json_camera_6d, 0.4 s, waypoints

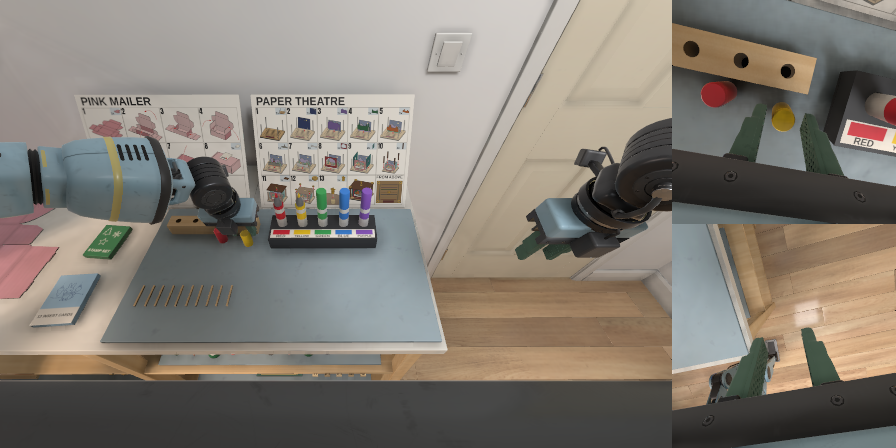R 332 45 456, 0 50 86, 100 0 0, 36. L -228 16 681, 1 43 90, 100 0 -1, 36. Base. Head 0 50. Camera 1395, 0 -64 -77
{"right": {"position": [0.332, 0.045, 0.456], "rotation": [0.001, -0.865, 0.503, 1.000, 0.000, -0.001], "gripper": 0.036}, "left": {"position": [-0.228, 0.016, 0.681], "rotation": [0.004, -0.905, 0.426, 1.000, 0.001, -0.008], "gripper": 0.036}, "base": [0.000, 0.000, 0.000], "head": [0.000, 0.875]}

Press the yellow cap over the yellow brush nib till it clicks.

{"right": {"position": [0.332, 0.046, 0.456], "rotation": [0.001, -0.865, 0.501, 1.000, 0.001, -0.001], "gripper": 0.036}, "left": {"position": [-0.228, 0.030, 0.697], "rotation": [0.005, -0.905, 0.426, 1.000, 0.001, -0.008], "gripper": 0.036}, "base": [0.000, 0.000, 0.000], "head": [-0.001, 0.874]}
